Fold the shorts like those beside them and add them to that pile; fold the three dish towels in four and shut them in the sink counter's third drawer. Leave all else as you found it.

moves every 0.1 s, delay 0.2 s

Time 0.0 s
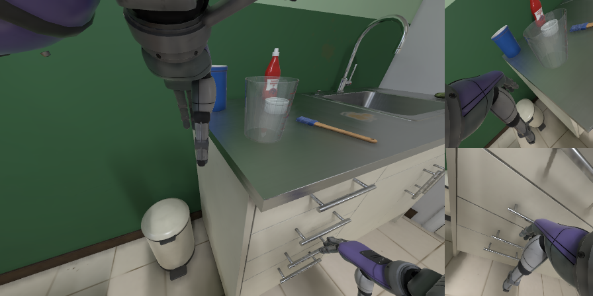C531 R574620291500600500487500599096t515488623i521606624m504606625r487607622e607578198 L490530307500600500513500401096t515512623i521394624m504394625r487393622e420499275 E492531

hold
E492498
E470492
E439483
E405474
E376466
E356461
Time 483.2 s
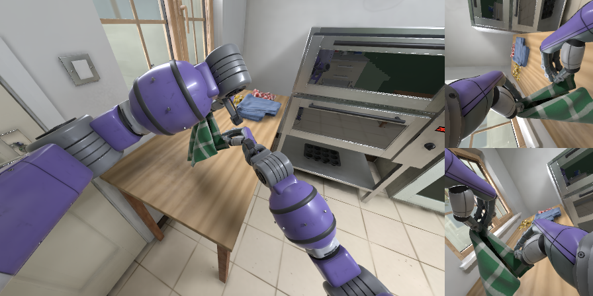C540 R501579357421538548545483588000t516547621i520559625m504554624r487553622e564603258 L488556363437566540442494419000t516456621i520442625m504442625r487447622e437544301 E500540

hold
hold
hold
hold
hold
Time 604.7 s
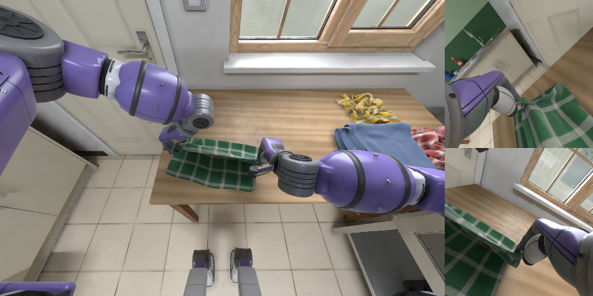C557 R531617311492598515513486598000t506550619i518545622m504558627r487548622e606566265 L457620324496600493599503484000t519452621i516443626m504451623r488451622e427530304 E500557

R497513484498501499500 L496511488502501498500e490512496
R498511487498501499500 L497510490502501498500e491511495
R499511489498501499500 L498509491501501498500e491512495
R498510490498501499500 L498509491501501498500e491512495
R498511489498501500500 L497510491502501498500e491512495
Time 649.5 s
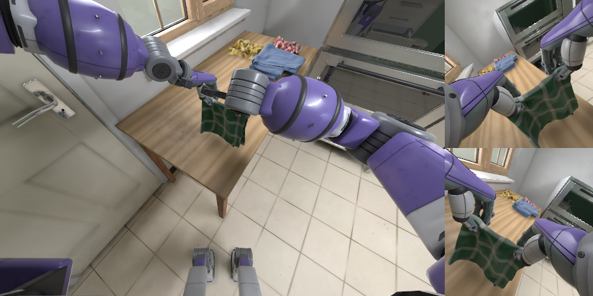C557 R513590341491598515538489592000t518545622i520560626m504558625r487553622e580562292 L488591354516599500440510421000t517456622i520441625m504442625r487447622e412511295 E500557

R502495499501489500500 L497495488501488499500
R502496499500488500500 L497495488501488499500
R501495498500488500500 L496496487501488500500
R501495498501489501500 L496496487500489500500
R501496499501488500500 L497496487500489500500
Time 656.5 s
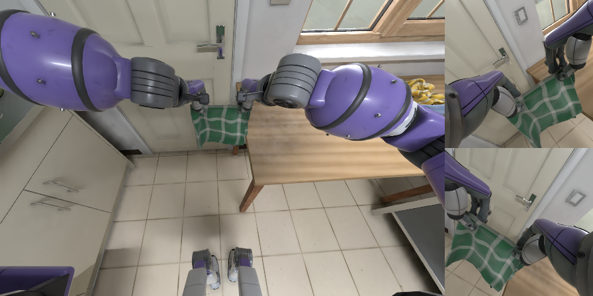C557 R514584339485598512488486598000t520545622i520560626m504556625r487553622e595555287 L484585338515598512488514402000t516456622i520441625m504442625r487446622e403518288 E500557

B490484548
B491486541
B493489533
B495492525
B497495517
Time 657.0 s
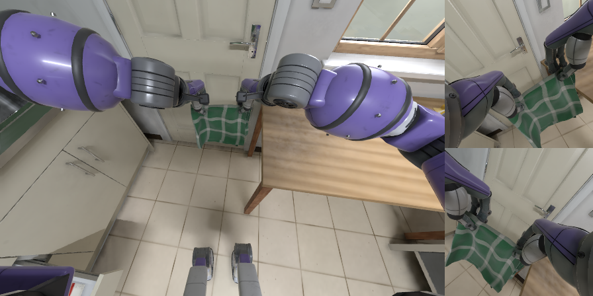C557 R514584339485598512488486598000t520545622i520560626m504556625r487553622e595555286 L484585338515598512488514402000t516456622i520441625m504442625r487446622e403518289 E500557

hold
B498500504
B497502509
B494503519
B492504527
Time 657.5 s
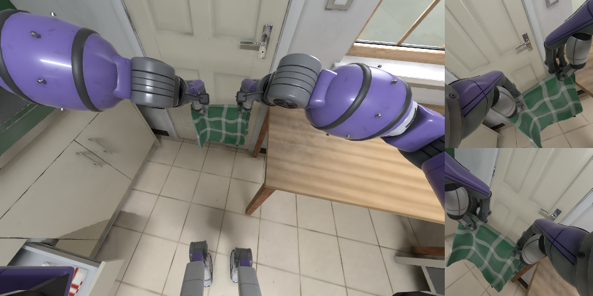C557 R514584339485598512488486598000t520545622i520560626m504556625r487553622e595555285 L484585338515598512488514402000t516456622i520441625m504442625r487446622e402517290 E500557

B489505535
B486507543
B484508551
B482508556
B480509562
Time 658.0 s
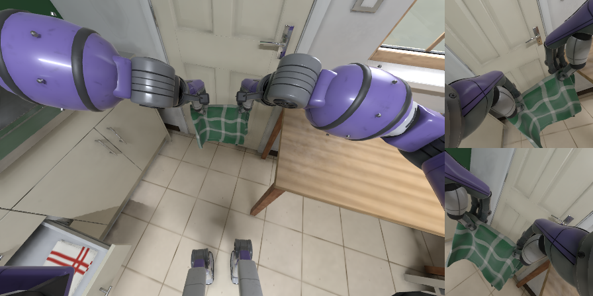C557 R514584339484598512488486598000t520545622i520560626m504556625r487553622e594555286 L484585338515598512488514402000t516456622i520441625m504442625r487446622e401517288 E500557

B478510567
B477510573
B475511578
B474511580
B473512583
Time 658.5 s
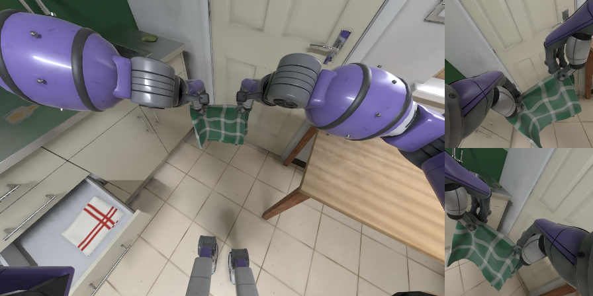C557 R514584339485598512488486598000t521545622i520560626m504556624r487553622e596555285 L484585338515598512488514402000t516456622i520441625m504442625r487446622e403518291 E500557

B473512585
B474512583
B473511585
B473511582
B474511581
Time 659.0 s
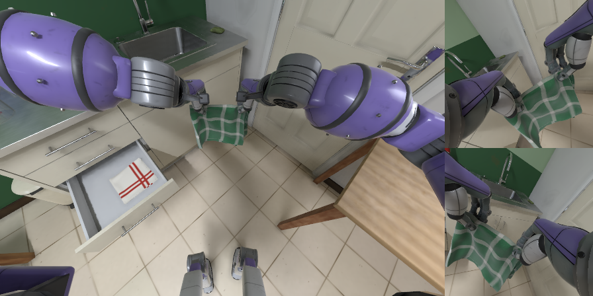C557 R514584339485598512488486598000t521545622i520560626m504556624r487553622e593555286 L484585338515598512488514402000t516456622i521441625m504442625r487446622e400518286 E500557

B475511578
B476511576
B478511571
B479510566
B481509559
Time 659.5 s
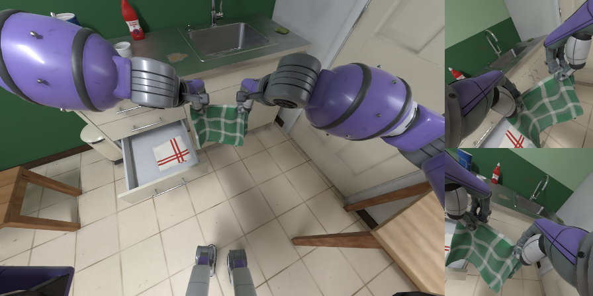C557 R514584339485598512488486598000t521545622i520560626m504556624r487553622e593555286 L484585338515598512488514402000t516456622i521441625m504442625r487446622e401518287 E500557

B482508555
B485507548
B488506540
B490505532
B492503524
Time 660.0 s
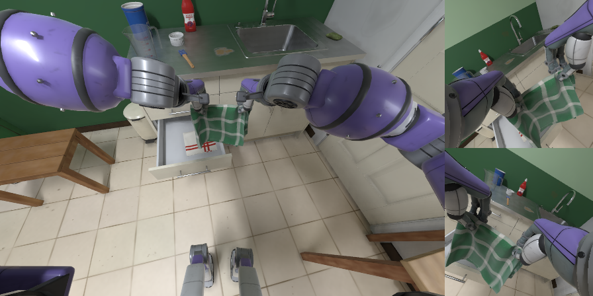C557 R514584339485598512488486598000t521545622i520560626m504555624r487553622e595555286 L484585338515598512488514402000t516456622i521441625m504442625r487446622e402518289 E500557

B495502515
B498501507
hold
hold
hold
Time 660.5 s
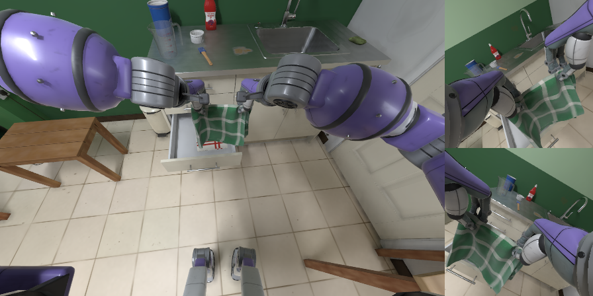C557 R514584339485598512488486598000t521545622i520560626m504555624r487553622e596555285 L484585338515598512488514402000t516456622i521441625m504442625r487446622e403518291 E500557

hold
hold
hold
hold
hold
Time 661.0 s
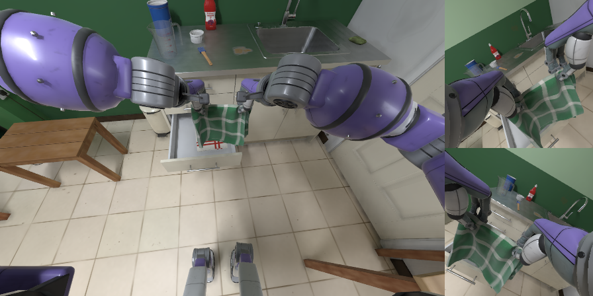C557 R514584339485598512488486598000t521545622i520560626m504555624r487553622e596555285 L484585338515598512488514402000t516456622i521441625m504442625r487446622e403517291 E500557

hold
hold
hold
hold
hold
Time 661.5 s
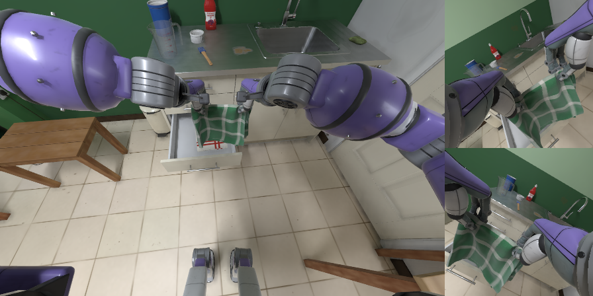C557 R514584339485598512488486598000t521545622i520560626m504555624r487553622e596555285 L484585338515598512488514402000t516456622i521441625m504442625r487446622e403517291 E500557

hold
hold
hold
hold
hold
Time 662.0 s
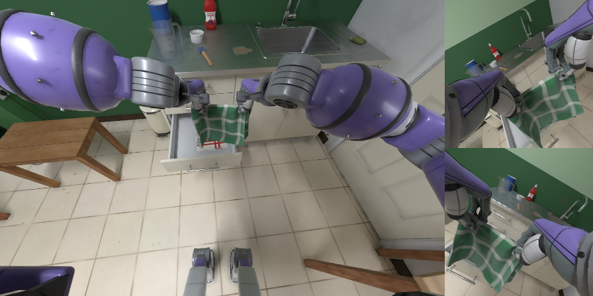C557 R514584339485598512488486598000t521545622i520560626m504555624r487553622e596555285 L484585338515598512488514402000t516456622i521441625m504442625r487446622e403517291 E500557

hold
hold
hold
hold
hold
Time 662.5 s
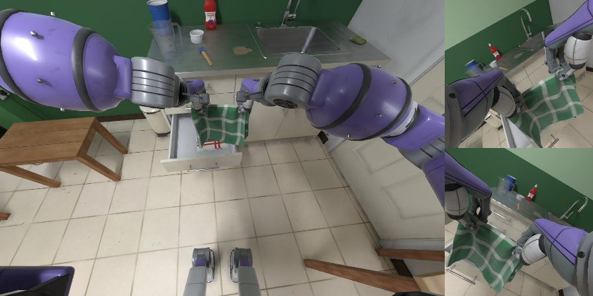C557 R514584339485598512488486598000t521545622i520560626m504555624r487553622e596555285 L484585338515598512488514402000t516456622i521441625m504442625r487446622e403517291 E500557

hold
hold
R500501500 L500501500
R500505500e499510500 L500505500e497513501
R500510500499500500500e497519500 L500510500499500500500e494526502
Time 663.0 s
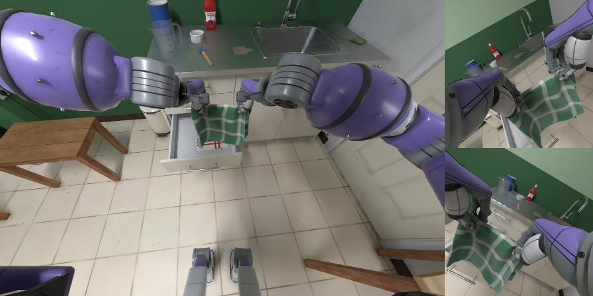C557 R514584339485598512488486598000t521545622i520560626m504555624r487553622e596555285 L484585338515598512488514402000t516456622i521441625m504442625r487446622e403518291 E500557

R500514500e497526501 L500514500e493534502
R500515500e497528502 L500515500e494535503
R500520499e497533503 L500520499e494539503
R500520500e497534503 L500520500e495540503
R500523500e497535502 L500524500e496542503
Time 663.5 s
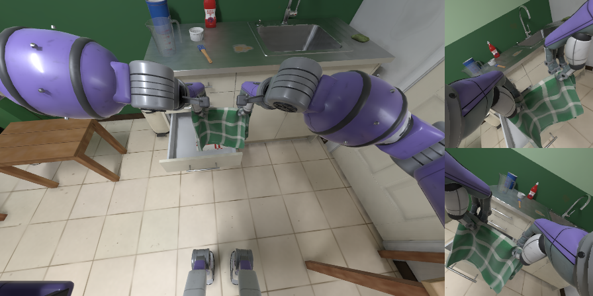C557 R514585335484598511488487598000t521545622i520560626m504555624r487553622e594562282 L484585335515598511488513402000t516456622i521441625m504442625r487446622e400528289 E500557

R500527500e497536500 L500527500e497544502
R500524500e497533501 L500524500e498539502
R500521500e497530502 L500521500e498534502
R500520500e497529502 L500520500e499532502
R500521500e497529501 L500521500e499532502
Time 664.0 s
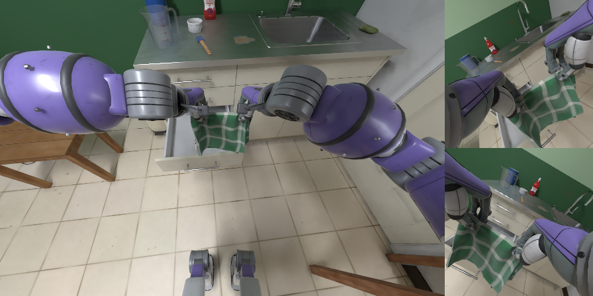C557 R514585331484598511488487598000t521545622i520560626m504555624r487553622e593567279 L484585330515598511488513402000t516456622i521441625m504442625r487446622e399536286 E500557

R500520501e497527501 L500520500e499531501
R500520500e498526501 L500520500e499529501
R500520500e498526501 L500520500e500529501
R500520500e498526501 L500521500e500529501
R500521500e498526500 L500522500e500530501
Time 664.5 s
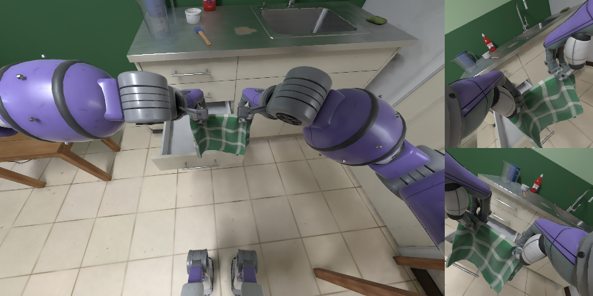C557 R514584328484598512488487598000t521545622i520560626m504555624r487553622e592570276 L484585327515598511488513402000t516456622i521441625m504442625r487446622e398541284 E500557

R500521500e498525500 L500520501e500529501
R500521500e498525500 L500520500e500528501
R500520500e498525501 L500519500e500527501
R500521500e497526500 L500521500e500529501
R500522500e497526500 L500523500e500530501
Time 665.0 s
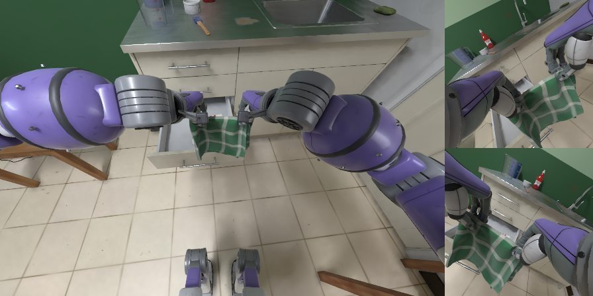C557 R514584326484598512488487598000t521545622i520560626m504555624r487553622e590573274 L484585325515598511488513402000t516456622i521441625m504442625r487446622e398545282 E500557

R500520501e498525501 L500520501e500528501
R500521501e498526501 L500522500e500529501
R500521500e498526501 L500521500e501529502
R500522500e498527501 L500522500e501530502
R500522500e497527501 L500522500e501531502
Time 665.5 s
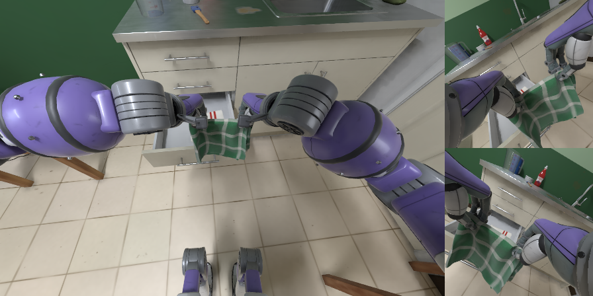C557 R514585323484598512488487598000t521545622i520560626m504555624r487553622e589575272 L484585323515598511488513402000t516456622i521441625m504442625r487446622e399550280 E500557

R500520500e497526502 L500521500e501529502
R500521500e497526502 L500521500e501529502
R500522500e497527502 L500521500e501530502
R500521500e497527502 L500521500e501530503
R500521500e497528502 L500521501e502531503
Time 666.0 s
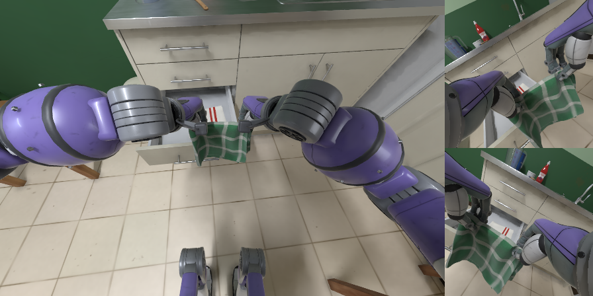C557 R514584320484598512488487598000t521545622i520560626m504555624r487553622e588578269 L484585320515598511488513402000t516456622i521441625m504442625r487446622e399554278 E500557

R500521500e497528502 L500521501e502532503
R500521500e496528503 L500521500e502532503
R500519501e496527504 L500519500e502530504
R500520500e495528504 L500520500e502532503
R500520500e495529504 L500520500e503534503
